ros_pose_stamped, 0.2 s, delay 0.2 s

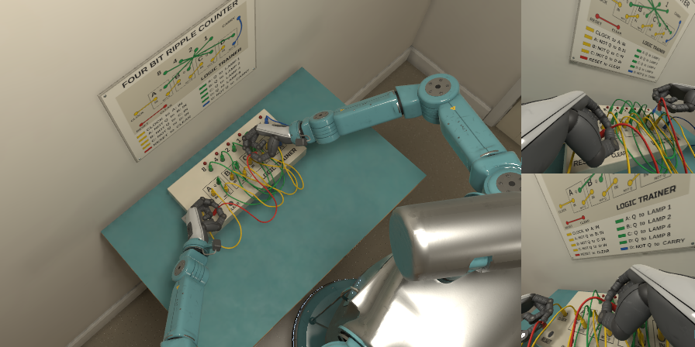R 574 -9 150, 0 82 -57, 100 0 0, 0, tips 18 39 106, 19 53 108, 6 44 64. L 535 134 108, 0 -86 -50, -100 0 0, 0, tips 18 -38 106, 19 -53 107, 7 -45 63. Base. Camera 151 345 1387, 27 -26 -93, -69 -73 0
right_pose: {position: {x: 0.5736, y: -0.0090, z: 0.1496}, orientation: {x: -0.627, y: -0.627, z: -0.327, w: 0.327}}
right_gripper: {position: 0.0000}
right_thumb: {thumb_x: 0.0176, thumb_y: 0.0391, thumb_z: 0.1056}
right_index: {index_x: 0.0191, index_y: 0.0535, index_z: 0.1079}
right_middle: {middle_x: 0.0063, middle_y: 0.0444, middle_z: 0.0636}
left_pose: {position: {x: 0.5346, y: 0.1337, z: 0.1084}, orientation: {x: 0.614, y: -0.612, z: 0.352, w: 0.353}}
left_gripper: {position: 0.0000}
left_thumb: {thumb_x: 0.0177, thumb_y: -0.0380, thumb_z: 0.1057}
left_index: {index_x: 0.0190, index_y: -0.0529, index_z: 0.1071}
left_middle: {middle_x: 0.0067, middle_y: -0.0449, middle_z: 0.0630}
base: {forward: 0.0000, left: 0.0000, turn_left: 0.000}

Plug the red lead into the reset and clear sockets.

right_pose: {position: {x: 0.5735, y: -0.0093, z: 0.1495}, orientation: {x: -0.628, y: -0.626, z: -0.327, w: 0.326}}
right_thumb: {thumb_x: 0.0187, thumb_y: 0.0450, thumb_z: 0.1026}
right_index: {index_x: 0.0200, index_y: 0.0482, index_z: 0.1046}
right_middle: {middle_x: 0.0063, middle_y: 0.0444, middle_z: 0.0639}
left_pose: {position: {x: 0.5339, y: 0.1342, z: 0.1085}, orientation: {x: 0.614, y: -0.612, z: 0.352, w: 0.352}}
left_thumb: {thumb_x: 0.0185, thumb_y: -0.0426, thumb_z: 0.1033}
left_index: {index_x: 0.0197, index_y: -0.0480, index_z: 0.1044}
left_middle: {middle_x: 0.0067, middle_y: -0.0449, middle_z: 0.0629}
base: {forward: -0.0001, left: 0.0000, turn_left: 0.000}
